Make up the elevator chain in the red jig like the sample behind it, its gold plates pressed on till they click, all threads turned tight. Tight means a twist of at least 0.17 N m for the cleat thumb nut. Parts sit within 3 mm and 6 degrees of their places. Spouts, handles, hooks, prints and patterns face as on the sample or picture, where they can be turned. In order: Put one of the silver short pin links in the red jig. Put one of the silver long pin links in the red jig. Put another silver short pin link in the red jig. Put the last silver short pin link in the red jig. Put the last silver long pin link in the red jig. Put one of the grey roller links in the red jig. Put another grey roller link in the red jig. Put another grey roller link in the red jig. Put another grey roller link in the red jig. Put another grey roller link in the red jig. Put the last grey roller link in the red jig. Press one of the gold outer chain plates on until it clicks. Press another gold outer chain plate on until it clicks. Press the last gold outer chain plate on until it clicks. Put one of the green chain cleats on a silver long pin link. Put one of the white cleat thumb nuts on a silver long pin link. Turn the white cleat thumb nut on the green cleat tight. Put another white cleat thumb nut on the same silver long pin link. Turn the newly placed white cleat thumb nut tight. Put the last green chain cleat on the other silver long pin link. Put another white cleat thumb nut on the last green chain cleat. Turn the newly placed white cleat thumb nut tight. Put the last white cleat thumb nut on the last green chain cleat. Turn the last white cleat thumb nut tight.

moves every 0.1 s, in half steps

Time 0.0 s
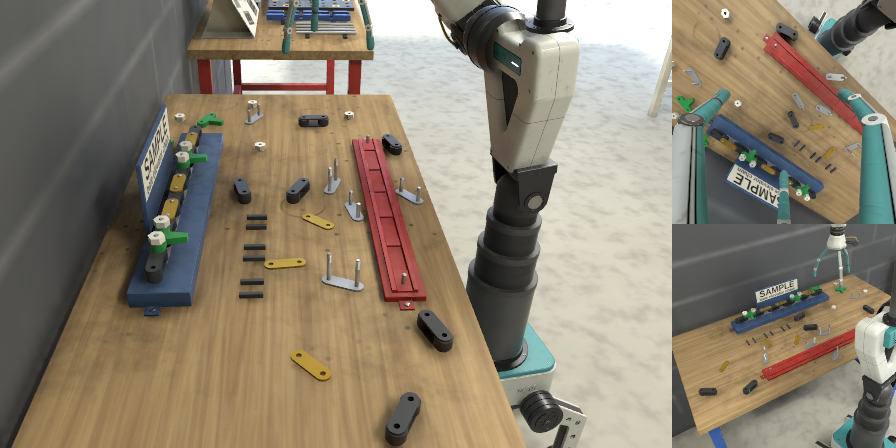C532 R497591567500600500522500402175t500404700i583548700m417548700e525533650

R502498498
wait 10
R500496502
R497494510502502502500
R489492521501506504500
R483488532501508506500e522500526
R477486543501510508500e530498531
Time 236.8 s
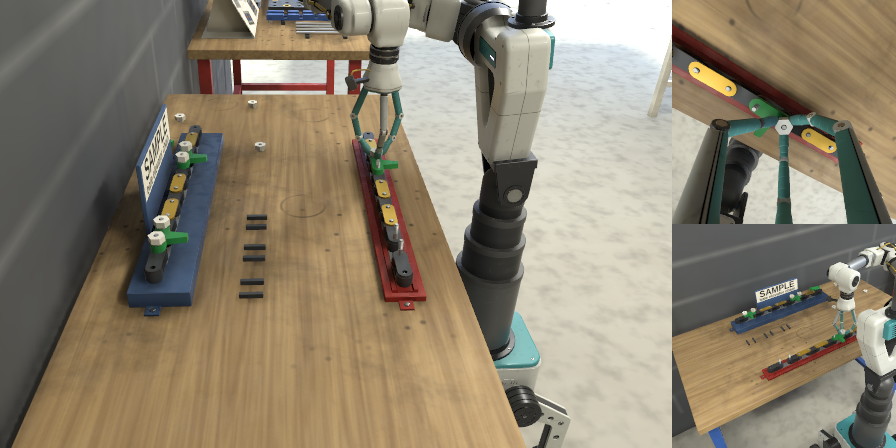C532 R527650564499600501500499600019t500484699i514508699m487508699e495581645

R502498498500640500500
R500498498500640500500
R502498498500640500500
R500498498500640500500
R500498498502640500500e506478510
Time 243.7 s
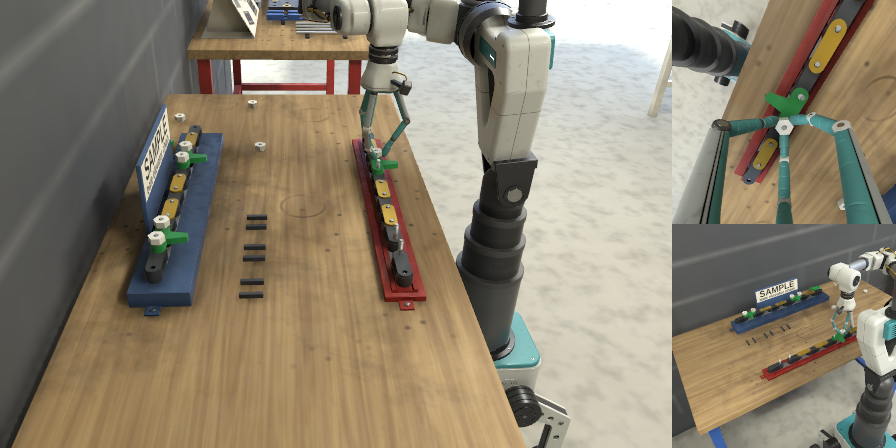C532 R527650564499600499400499506018t500485699i514508699m487508699e494588646

R502498498500640500500
R502498498500638500500
R502498498500638500500e504480504
R502498498500638500500i476489490
R502498498500640500500
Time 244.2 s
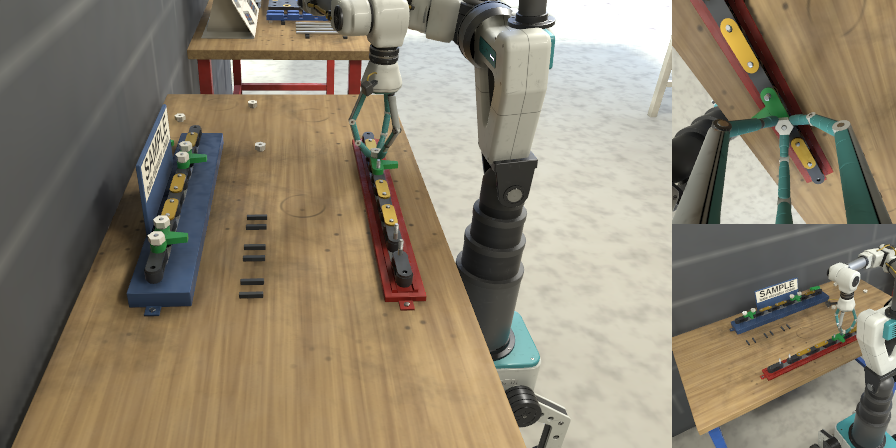C532 R527650564499600500452499587018t500485699i514508699m487508699e495583645

R502498498500640500500
R502498498500640500500e506478506
R502498498500640500500
R502496498500640500500
R502498500500640500500
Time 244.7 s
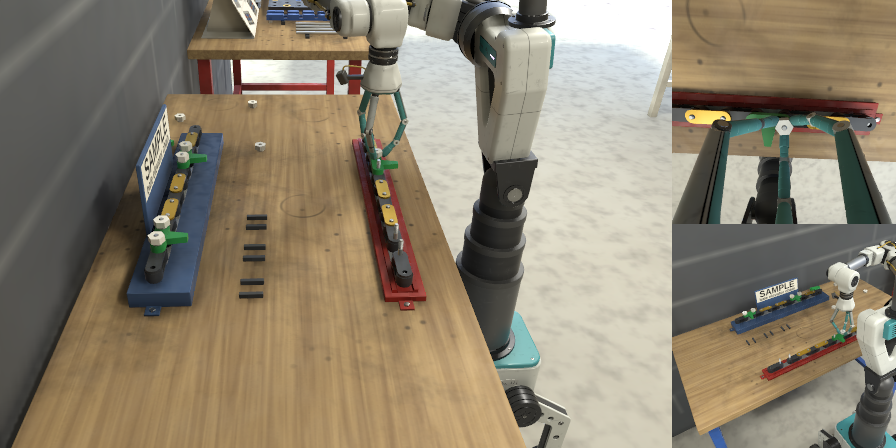C532 R527650564500600501548499588018t500485699i513508699m486508700e495579645

R502498498500638500500e508476508
R502498498500638500500
R502498498502640500500
R502498498500640500500
R502498500500640500500t500516494i475490490m520483490
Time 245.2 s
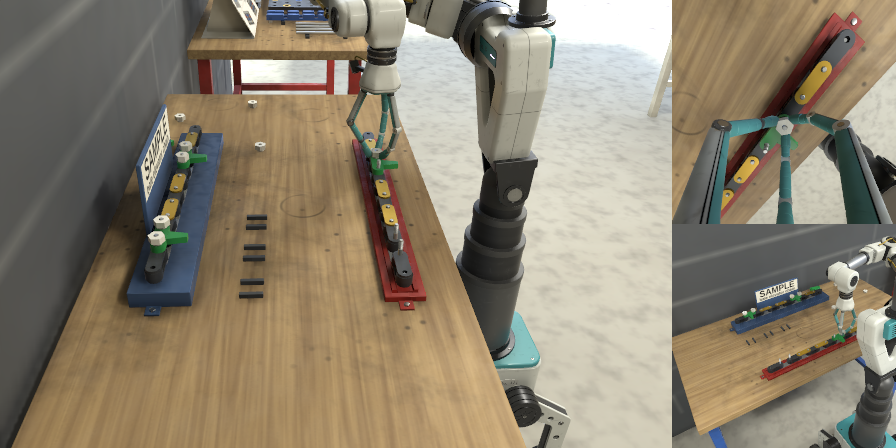C532 R527650564501600501599499516018t500485699i515507699m488510699e496574646

R502498500500640500500e512472514
R504498500500640500500i473494490m517481490
R502496500500616500500i472495490m516480491
R502498498500496500500i470497490m514478491
Ri469498490m512477492
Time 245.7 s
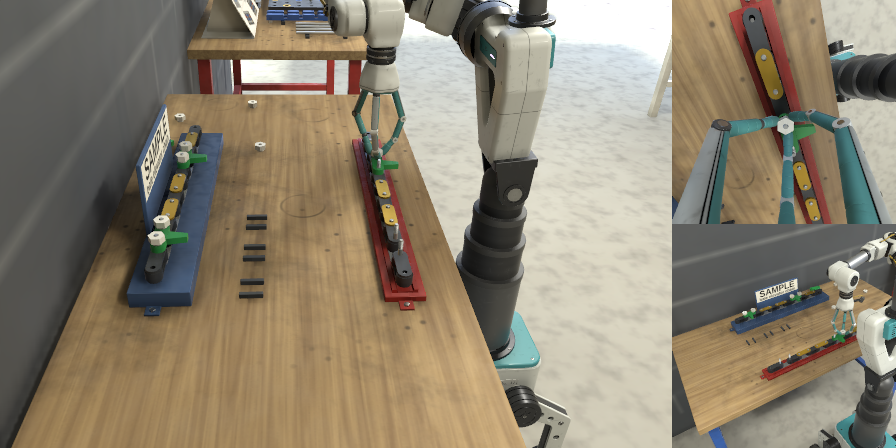C532 R526650564501600500575499434019t500485698i518504699m492512699e498570647

Ri468499489m511475491
hold
hold
Rt501514495i476492491m517484491
Rt500507498i488498497m507491497
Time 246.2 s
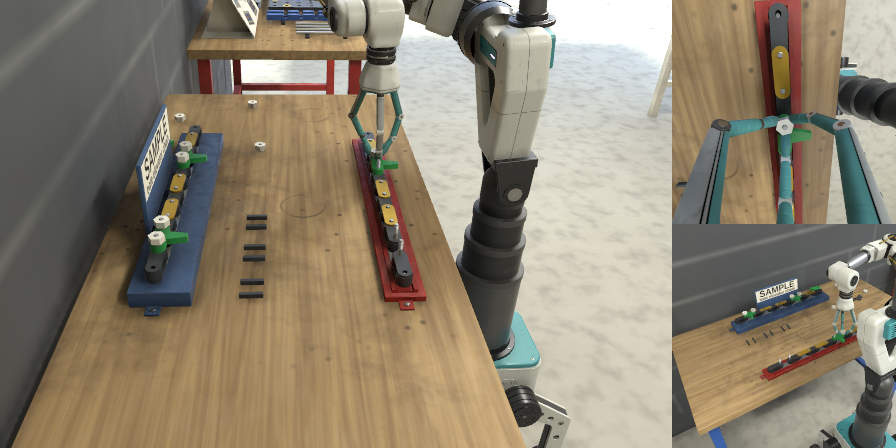C532 R527650564501600500587499451019t500485699i516506699m489510699e497571647

Rt500499500i500501500m499500500
R502498498t500499500i500501500
Rt500498500i501501500m498500500
Rt500498500i501502500m498500500
Rt500496500i502503500m496501500
Rt500493500i504505500m493502500
Rm493502500
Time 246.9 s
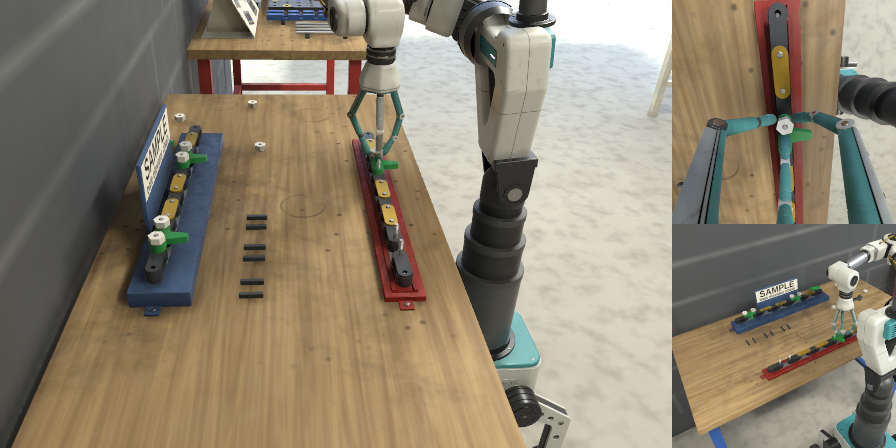C532 R527650564501600500587499450028t500480699i519509700m484512699e497571647

Rm495501500
Rt500499501m498500500
R502486500
R500470502
R484458522500490500500
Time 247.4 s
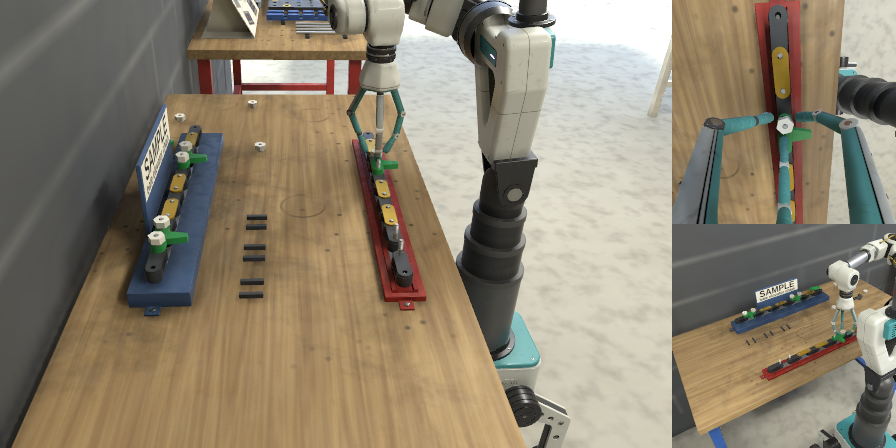C532 R526649564501600500587499450038t500475700i522512700m478513699e498570647

R462456548500474500500
R441466577500454500500
R427480595500434500500
R421494605500420502500e571542621
R419502609502410502500e575538611
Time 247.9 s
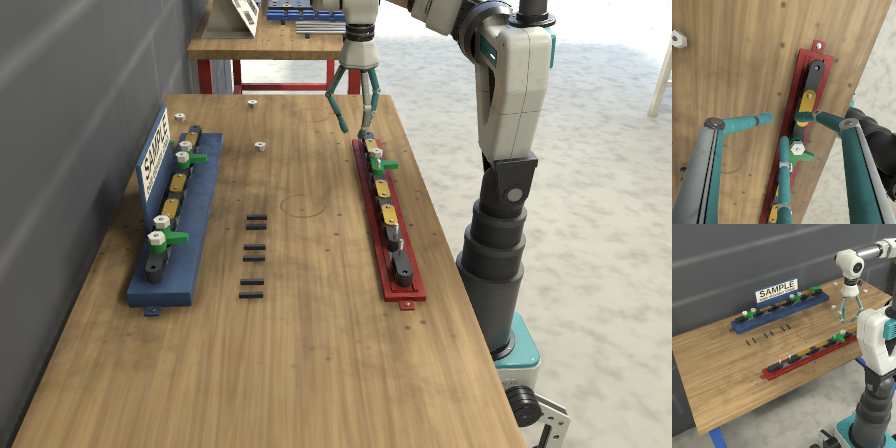C532 R516643577501600500597499476038t500475700i522512700m478513699e507574667

R417504609502406502500
R417506607502404502500
R417506607500404502500
R417506607500404502500
R419506607500404502500
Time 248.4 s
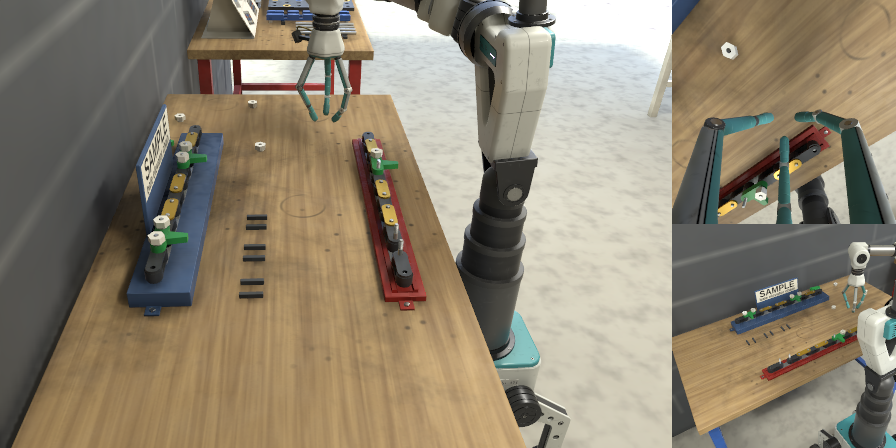C532 R497644602501600500588499548038t500475700i522512700m478513699e523582686

R417506607500404502500
R417506609502404502500e554516541
R417506609502404502500e546512534
R417506607500404502500e538508526
R417506607500404502500
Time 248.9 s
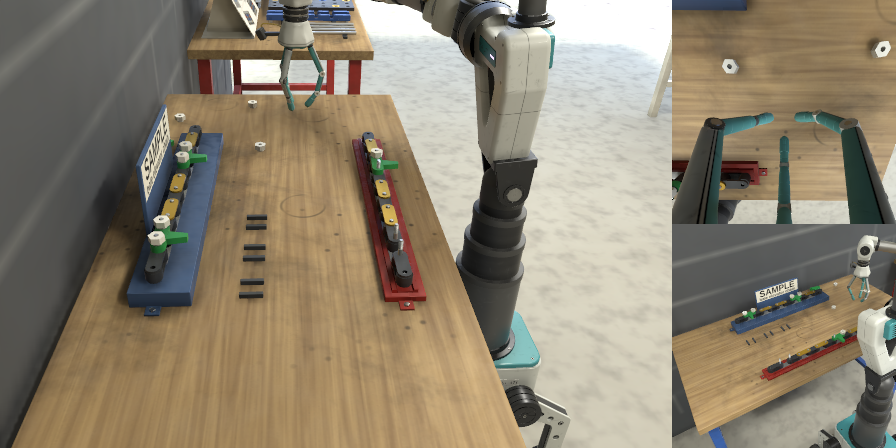C532 R479646625501600500537500593038t500475700i522512700m478513699e533586694

R417506607500404502500
R417506607500404502500
R417508607500404502500
R417508609502404502500
R421514605502412502500
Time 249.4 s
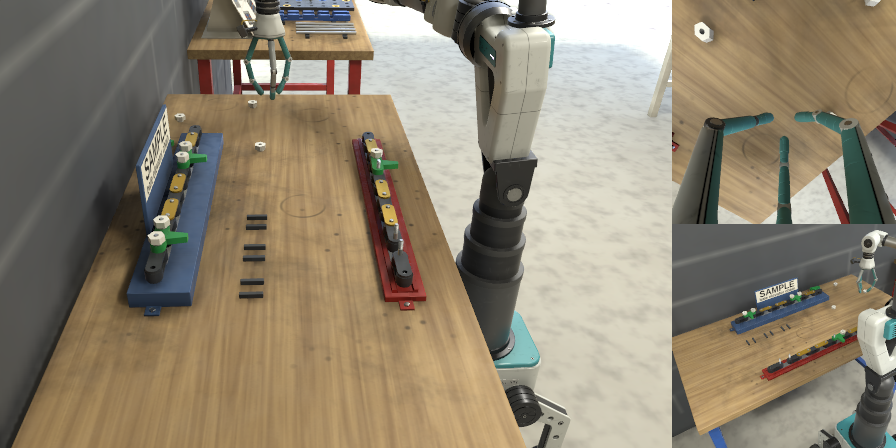C532 R461648648501600499470501595038t500475700i522512700m478513699e535587695

R425520599502422502500
R441530577502442500500
R461536552502460502500e488506492
R480534528502478502500
R492524510
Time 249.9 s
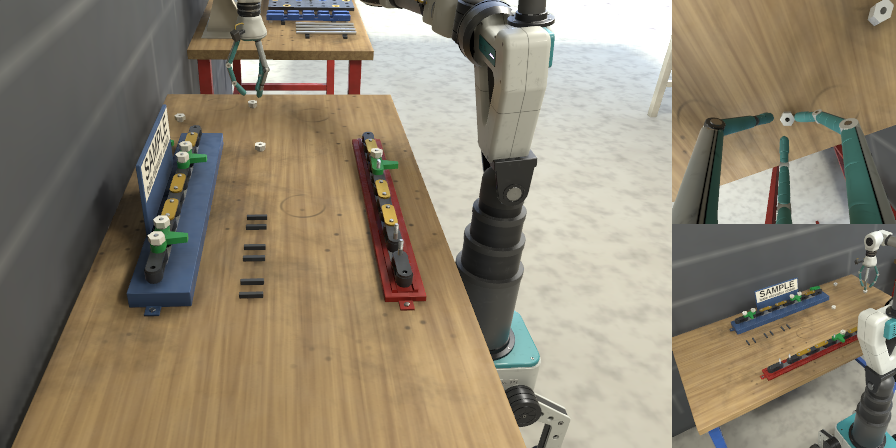C532 R449655664501600500435501576038t500475700i522512700m478513699e532589693

R500514502
hold
hold
hold
hold
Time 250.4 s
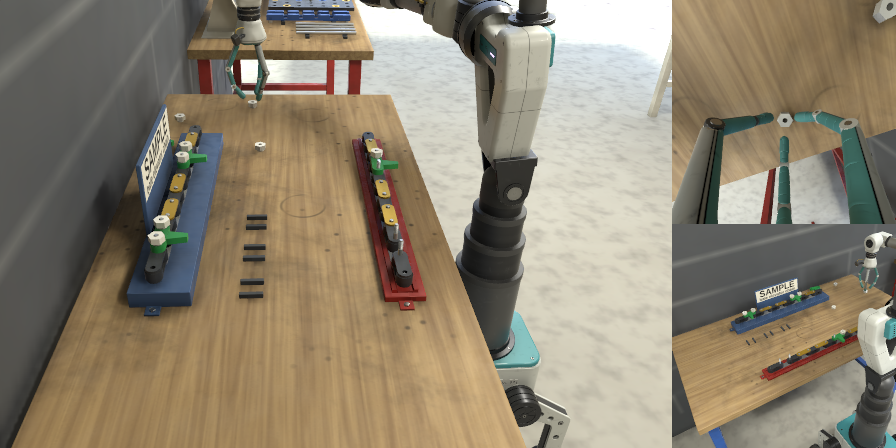C532 R448657664500600500434500575038t500475700i522512700m478513699e533589693

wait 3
R500506498
R500518498
R500526498
R500526498
R500520496
